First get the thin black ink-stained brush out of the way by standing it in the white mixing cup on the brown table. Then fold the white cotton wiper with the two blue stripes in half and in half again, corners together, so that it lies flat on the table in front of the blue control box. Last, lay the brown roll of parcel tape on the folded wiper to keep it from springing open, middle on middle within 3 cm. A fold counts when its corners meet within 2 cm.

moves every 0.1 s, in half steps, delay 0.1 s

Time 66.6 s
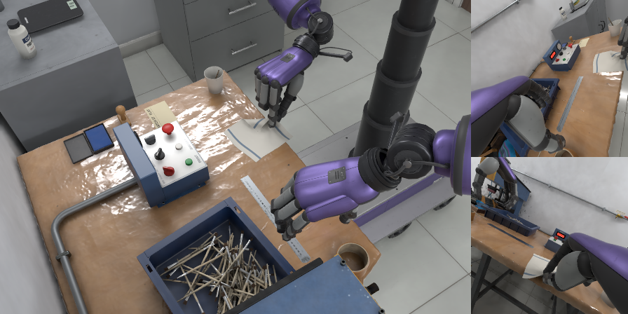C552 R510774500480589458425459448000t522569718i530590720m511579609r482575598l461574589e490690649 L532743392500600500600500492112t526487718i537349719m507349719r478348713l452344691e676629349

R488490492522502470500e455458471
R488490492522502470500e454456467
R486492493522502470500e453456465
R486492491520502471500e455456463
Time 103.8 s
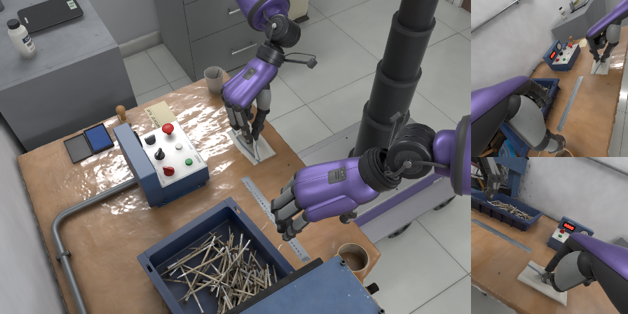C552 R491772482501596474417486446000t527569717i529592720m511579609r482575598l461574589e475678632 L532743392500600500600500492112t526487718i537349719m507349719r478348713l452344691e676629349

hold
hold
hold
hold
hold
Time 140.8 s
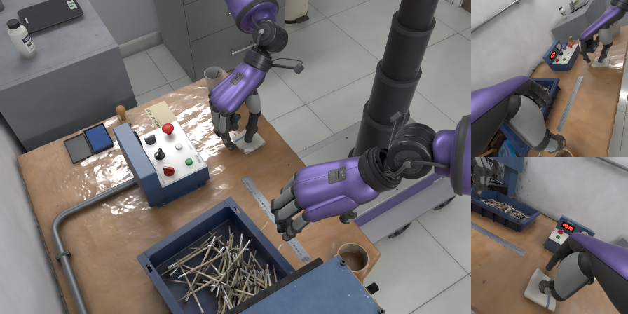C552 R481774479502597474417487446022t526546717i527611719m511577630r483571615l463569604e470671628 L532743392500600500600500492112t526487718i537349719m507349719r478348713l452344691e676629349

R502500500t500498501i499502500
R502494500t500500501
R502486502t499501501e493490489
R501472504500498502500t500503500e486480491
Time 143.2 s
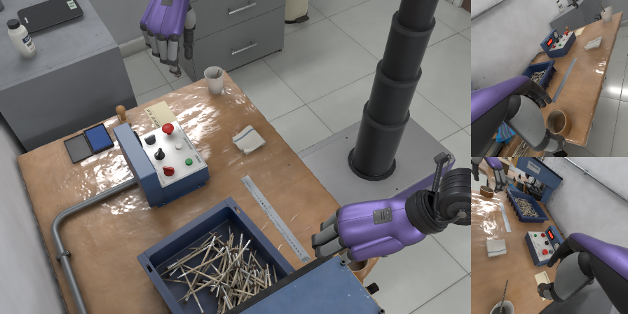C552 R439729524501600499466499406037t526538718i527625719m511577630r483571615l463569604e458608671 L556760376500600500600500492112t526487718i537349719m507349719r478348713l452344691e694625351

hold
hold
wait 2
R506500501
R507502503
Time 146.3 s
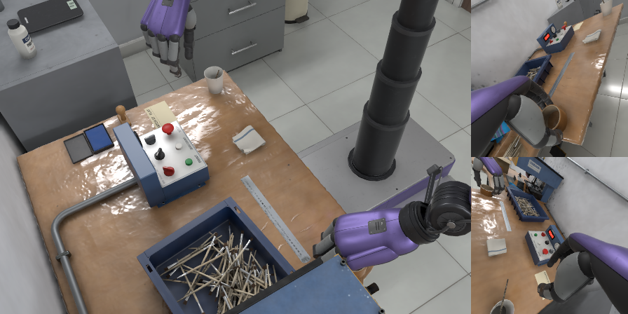C552 R439730524500600500466500406037t526538718i527625719m511577630r483571615l463569604e458608670 L555771376500600500600500492077t527470718i537367719m507366719r478370713l452367691e690630351

Lt500488499i499510499m500507499
Ll500503500
hold
Lm500504499
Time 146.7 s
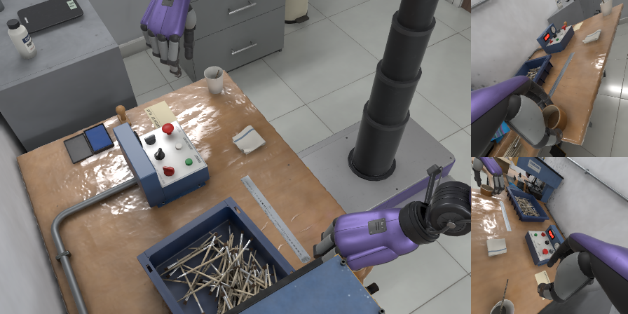C552 R439730524500600500466500406037t526538718i527625719m511577630r483571615l463569604e458608670 L555771376500600500600500492073t526469717i536369719m507369719r479374713l452370691e690630351

hold
L502490502
L501480504
L499468506t500487498i500509499m500505499r500501500l500501500
L495460515
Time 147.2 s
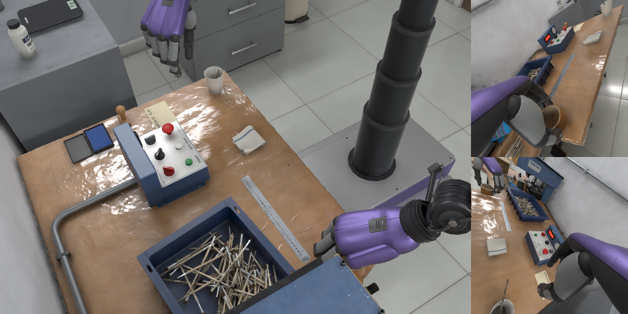C552 R439730524500600500466500406037t526538718i527625719m511577630r483571615l463569604e458608670 L555769377500600500600500492072t526468718i536370719m507370719r479374713l452371691e691630351

L486458528
L476464546
L462476568
L453486582
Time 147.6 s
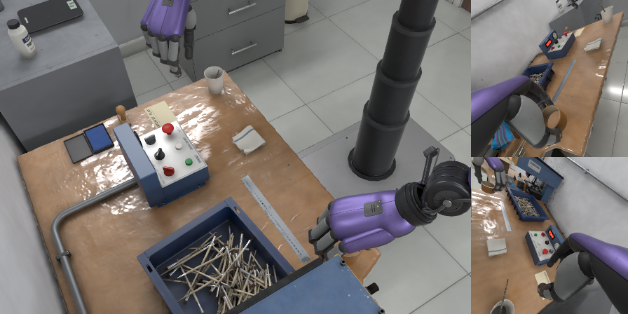C552 R439730524500600500466500406037t526538718i527625719m511577630r483571615l463569604e458608670 L551760383500600500600500492071t526468717i536370719m507370719r479375713l452371691e691628351

L449492591500502500500e416548498
L447494592
L445496594
L447496594
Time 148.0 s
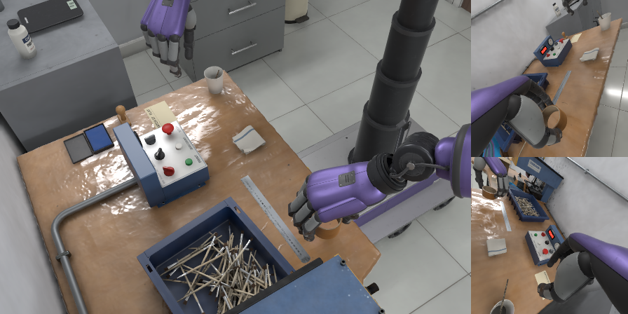C552 R439730524500600500466500406037t526538718i527625719m511577630r483571615l463569604e458608670 L539759402501600500600499492071t526467717i536370719m507370719r479375713l452372691e679637351

L447494594
L447494594e408552519
L447496594e404548521
L445494592
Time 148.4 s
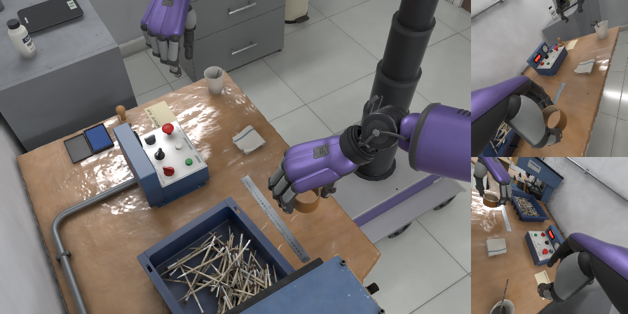C552 R439730524500600500466500406037t526538718i527625719m511577630r483571615l463569604e458608671 L527758422501600500600499492071t526467717i537370719m507370719r479375713l452372691e663649354

L447496594
L447494592
L447494592e406542539
L447494592e405538544
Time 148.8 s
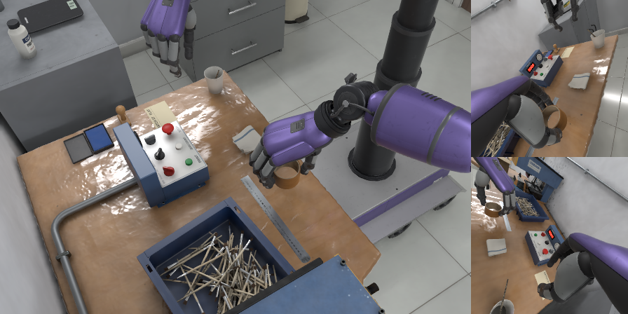C552 R439730524500600500466500406037t526538718i527625719m511577630r483571615l463569604e458608671 L515758442501600500600499492071t526467717i537370719m507370719r479375713l452372691e644659361

L447494592e406536548
L447494594e409536553
R504498501 L447494592e412534557
L446496590e417530560
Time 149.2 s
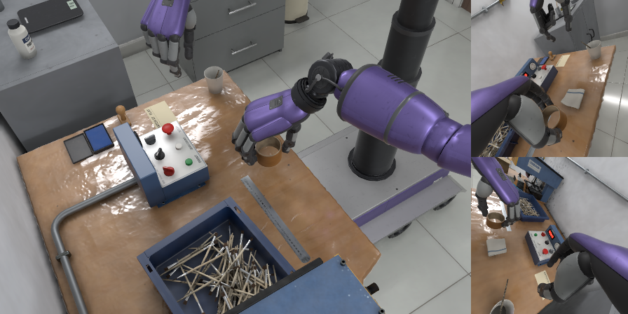C552 R439730524500600500466500406037t526538718i527625719m511577630r483571615l463569604e458608671 L503757462502600500600498492071t526467717i537370719m507370719r479375713l452372691e625667371

L449500583e423526558
L456506578e435524556
L465510563e451522548
L474512547e468518538
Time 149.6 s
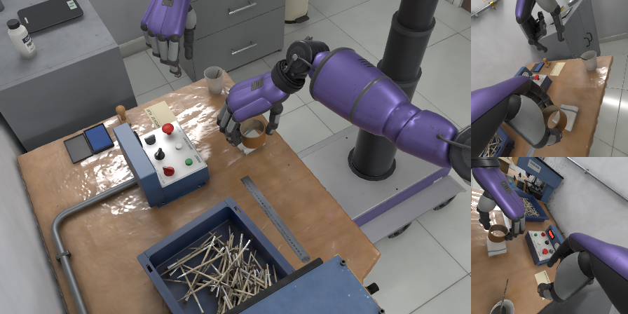C552 R439730524500600500466500406037t526538718i527625719m511577630r483571615l463569604e458608670 L492758479502600500600498492071t526467717i537370719m507370719r479375713l452372691e608673383

L484512528
L493510516
L501506506
L504502501
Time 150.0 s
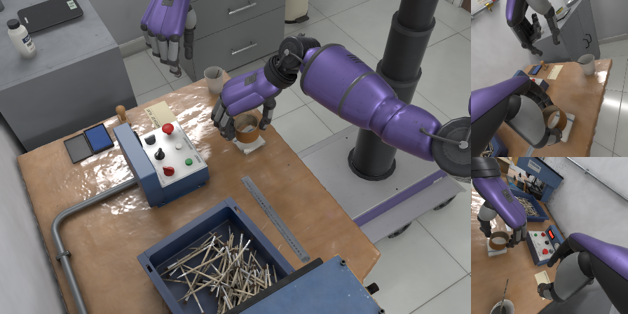C552 R439730524500600500466500406037t526538718i527625719m511577630r483571615l463569604e458608670 L488760485501600499600499492071t526467717i537370719m507370719r479375713l452372691e603676390

L504500499
hold
hold
hold
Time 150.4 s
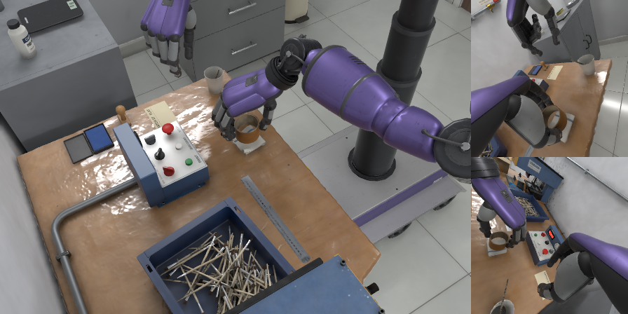C552 R439730524500600500466500406037t526538718i527625719m511577630r483571615l463569604e458608670 L488761485500600500600500492071t526467717i537370719m507370719r479375713l452372691e604677390

L502498500
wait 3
L502502502
L502508502
L502518502
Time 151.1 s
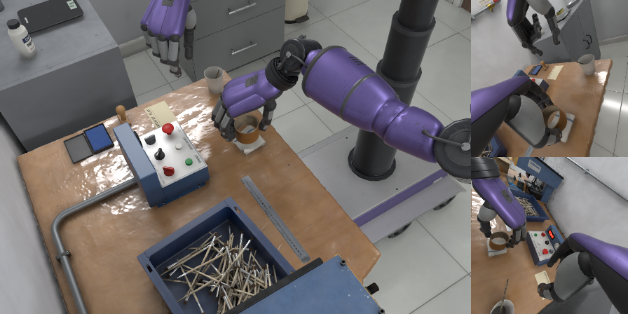C552 R439729524500600500466500406037t526538718i527625719m511577630r483571615l463569604e458608670 L488761485500600500600500492071t526467717i537370719m507370719r479375713l452372691e604677390

L502522500
L504522499
L504520501
L505518503
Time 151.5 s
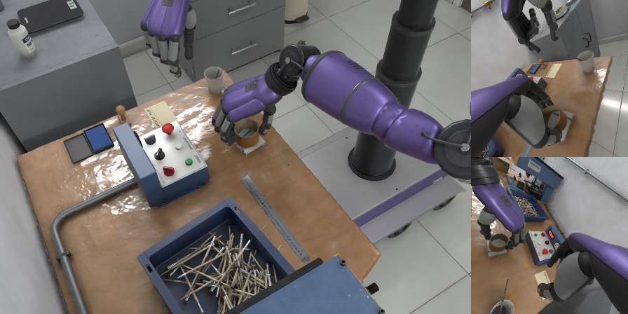C552 R439730524500600500466500406037t526538718i527625719m511577630r483571615l463569604e458608670 L488766484500600500600500491071t526467717i537370719m507370719r479375713l452372691e605678391

L503514503
L500508502
L502506500t501491499i500506499m500503500r500501500l500501500
L502502500t500497500i500502500m500501500
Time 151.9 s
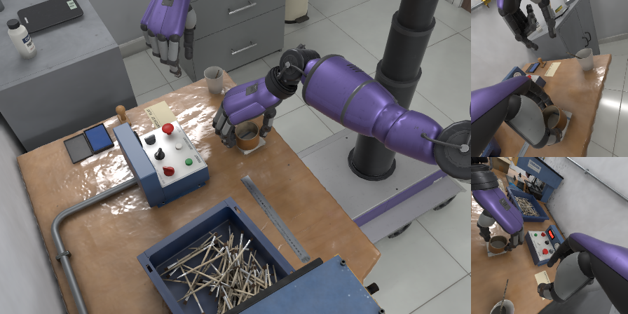C552 R439729524500600500466500406037t526538718i527625719m511577630r483571615l463569604e458608670 L488769485500600500600500491071t526467717i537370719m507370719r479375713l452372691e606680392

Lt500501500i500499500m500499500r500499500l500499500e488492501
Lt500502500i500498500m500498500r500497500l500497500
Lt500503500i500497500m500497500r500495500l500495500
Lt500503500i500496500m500496500r500495500l500495500
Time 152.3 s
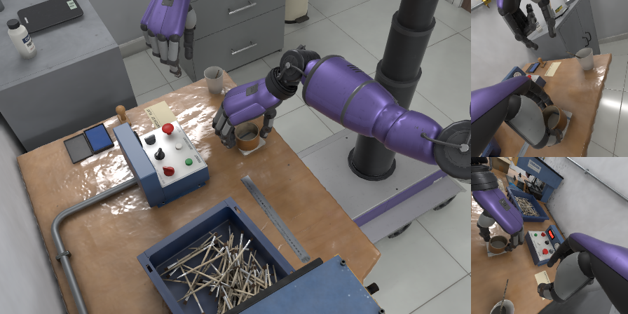C552 R439730524500600500466500406037t526538718i527625719m511577630r483571615l463569604e458608670 L488770485500600500600500491076t526470718i537368720m507368719r479374713l452370691e605680391

Lt500512500i500487500m500488500r500482500l501488500
Lt500514500i500484500m500485500r500480500l500480500
Li500488500m500488500r500483500l500483500
hold
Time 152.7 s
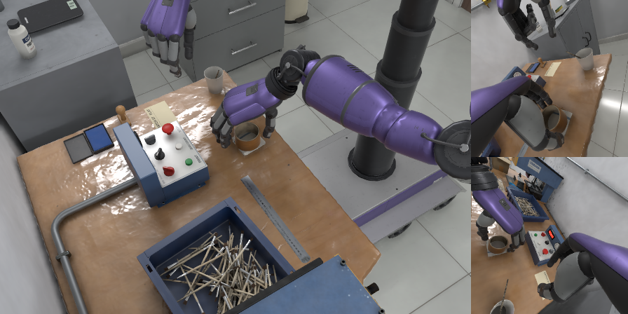C552 R439730524500600500466500406037t526538718i527625719m511577630r483571615l463569604e458608670 L488769485500600500600500492103t526483718i537353720m507354719r478354713l452351692e605680391

hold
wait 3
L502490502
L502480502
L502466502
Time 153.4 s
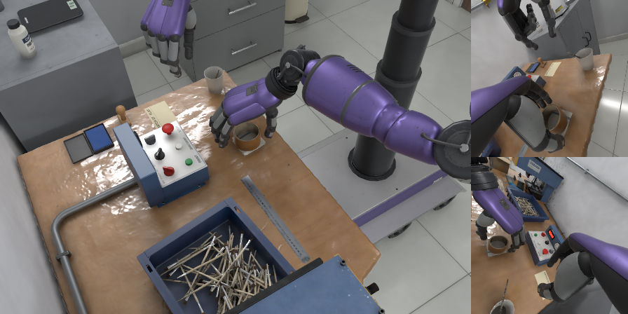C552 R439730524500600500466500406037t526538718i527625719m511577630r483571615l463569604e458608670 L488769485500600500600500492108t526485718i537351720m507351719r478350713l452347691e605680391

L506454499
L509440494
L515432484e490464474
L525424476e496456464
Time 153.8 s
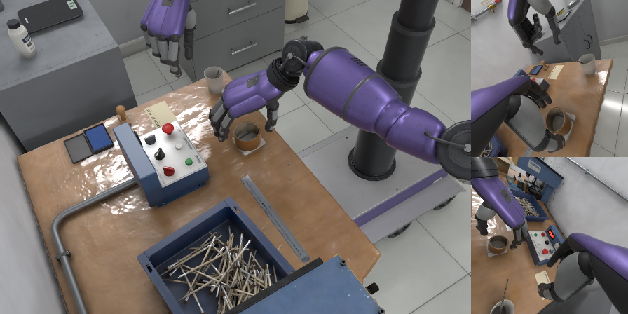C552 R439730524500600500466500406037t526538718i527625719m511577630r483571615l463569604e458608670 L489759484499600500600501492108t526486718i537351720m507351719r478350713l452347691e605677389

L531422466e507454457
L533430464e512458460
L531442466e511460465
L525460476e503468475
